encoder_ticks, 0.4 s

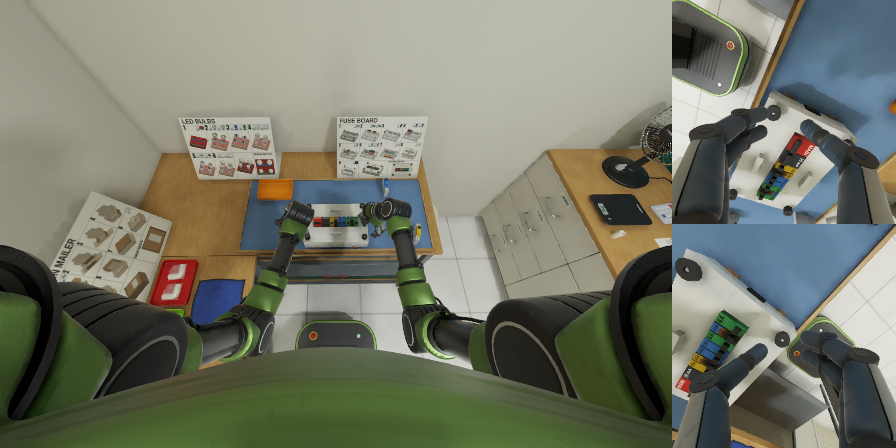R joints -5 2 88 29 -61 132, 524 -136 149, 0 0 -100, -70 -72 0, 36, tips 0 -27 145, 12 26 146, -12 26 146. L joints -16 2 89 -27 -61 -135, 522 141 152, -1 0 -100, 93 38 0, 35, tips 0 27 145, 12 -25 146, -12 -25 146. Torso joints 841. Base. Head 0 63. Camera 96 0 1027, 45 0 -89, 0 -100 0
1992,2074,3047,2374,1353,3548,36,0,-27,145,12,26,146,-12,26,146,1867,2066,3062,1739,1359,511,35,0,27,145,12,-25,146,-12,-25,146,841,0,0,2048,2048,2764

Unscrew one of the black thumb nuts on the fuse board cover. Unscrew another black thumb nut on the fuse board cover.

1929,2053,3013,2244,1499,3782,36,0,-27,145,12,26,146,-12,26,146,1873,2040,3028,1868,1502,286,36,0,28,146,12,-26,146,-12,-26,146,841,0,0,2048,2049,2763
